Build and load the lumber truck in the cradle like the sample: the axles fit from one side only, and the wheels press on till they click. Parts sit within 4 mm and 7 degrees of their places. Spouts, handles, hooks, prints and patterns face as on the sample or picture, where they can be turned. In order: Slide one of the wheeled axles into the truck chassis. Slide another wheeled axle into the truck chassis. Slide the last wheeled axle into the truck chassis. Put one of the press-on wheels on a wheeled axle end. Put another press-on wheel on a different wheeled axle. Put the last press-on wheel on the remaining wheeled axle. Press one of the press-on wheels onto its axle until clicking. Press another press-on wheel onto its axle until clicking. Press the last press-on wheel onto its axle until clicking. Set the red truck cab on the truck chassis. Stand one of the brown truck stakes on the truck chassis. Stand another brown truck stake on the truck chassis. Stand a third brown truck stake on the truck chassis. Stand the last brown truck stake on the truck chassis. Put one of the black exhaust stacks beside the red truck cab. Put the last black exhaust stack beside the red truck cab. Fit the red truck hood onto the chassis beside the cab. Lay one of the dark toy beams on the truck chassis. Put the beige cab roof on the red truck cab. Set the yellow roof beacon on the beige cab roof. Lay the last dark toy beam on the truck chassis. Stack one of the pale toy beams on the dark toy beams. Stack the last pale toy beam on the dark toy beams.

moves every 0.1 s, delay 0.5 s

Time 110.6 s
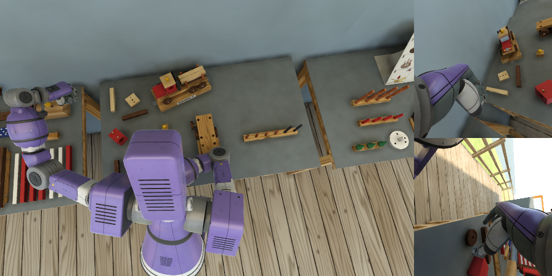C575 R418780266459581542429501429042t515508624i515586626m506543574r490541566e517760295 L358735356500600500439500421000t521456580i517452625m506456575r490460566e351720275

Re496467521
Re494465519
Re494471514
hold
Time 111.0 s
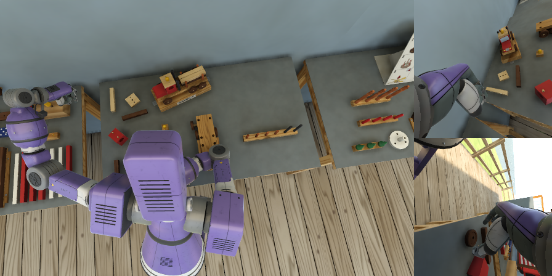C575 R418780266459581542429501430042t515508624i515586626m506543574r490541566e517754299 L358735356500600500439500421000t521456580i517452625m506456575r490460566e351720275

L500500500
hold
hold
R500502498499500500500
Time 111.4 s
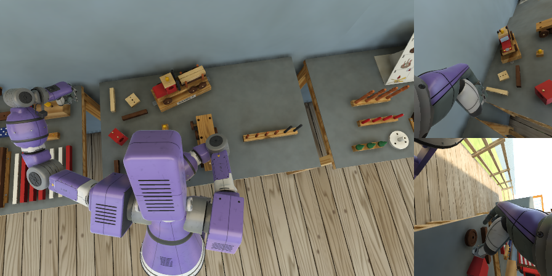C575 R418780266459581542429501430042t515508624i515586626m506543574r490541566e514741307 L358735356500600500439500421000t521456580i517452625m506456575r490460566e351720275

R500504496498499500500e502508497
Re502508497
hold
hold
hold
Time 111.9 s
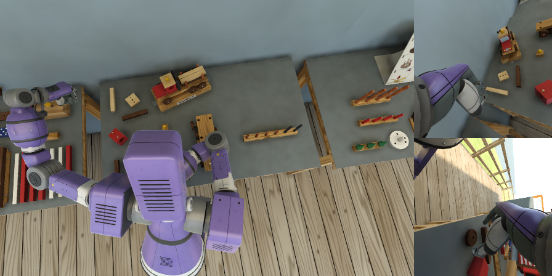C575 R418781265459582541429500429042t515508624i515586626m506543574r490541566e514740307 L358735356500600500439500421000t521456580i517452625m506456575r490460566e351720275

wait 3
R497507503e501510495
R493514507501500499500e502519490
R492517509e502523487
R492517509e502521487
R493515507e502518489
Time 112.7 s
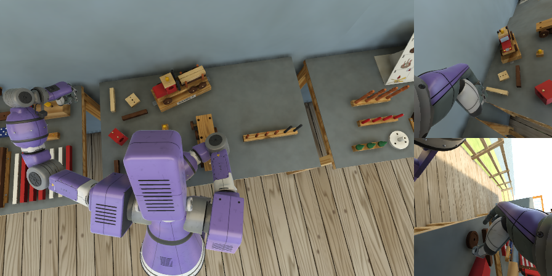C575 R418781265459582540430499429042t515508624i515586626m506543574r490541566e515742306 L358735356500600500439500421000t521456580i517452625m506456575r490460566e351720275

R495511505e501512492
R497506503
hold
hold
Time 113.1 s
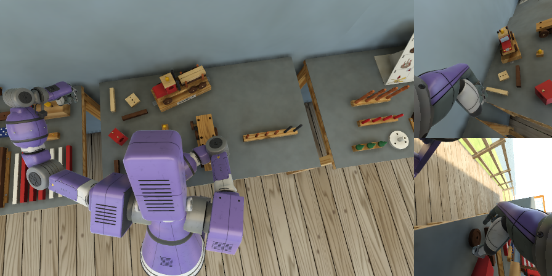C575 R415788268460582540430500429042t515508624i515586626m506543574r490541566e515751302 L358735356500600500439500421000t521456580i517452625m506456575r490460566e351720275

R500500500
hold
hold
Rt500505500i500496500
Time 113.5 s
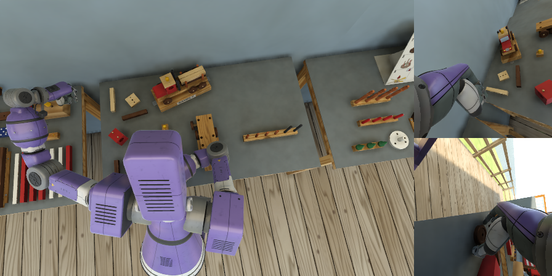C575 R414791269460582540430500429042t515508624i515586626m506543574r490541566e516754300 L358735356500600500439500421000t521456580i517452625m506456575r490460566e351720275

hold
Rt500505500i500496500
Rt500504500i500495500
Rt500504500i500495500
Ri500495500
Rt500504500i500495500
Ri500494500
Rt500499500i500499500
Rt501505500i501494499m500500499r500500499
